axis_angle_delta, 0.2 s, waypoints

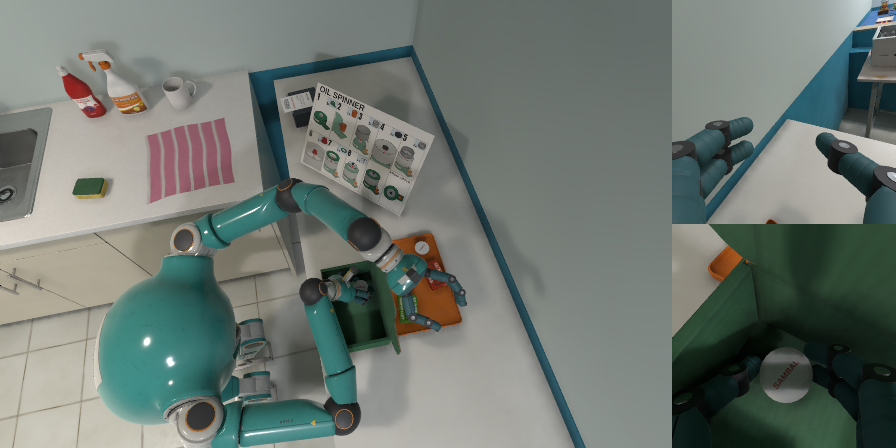R 545 58 28, 59 21 -78, 48 -87 13, 38, tips 0 -28 146, 12 25 146, -12 29 147. L 676 -141 356, 58 -74 -34, -81 -50 -30, 54, tips 0 37 145, 12 -35 146, -12 -35 146. Base. Camera 443 -308 1164, 5 46 -89, 98 -20 -4

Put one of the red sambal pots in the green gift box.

right position: -0.4 -0.1 0.6; rotation: -0.31 0.92 0.22 0.1; gripper: 4.9; thumb: 0.0 -0.6 0.0; index: 0.0 0.6 0.0; middle: 0.0 0.5 0.0
left position: 1.6 2.7 -0.3; rotation: 0.16 0.05 0.99 9.2; gripper: 5.4; thumb: 0.0 -0.1 0.1; index: 0.0 0.0 0.0; middle: 0.0 0.0 0.0
base: 0.0 -0.1 0.0
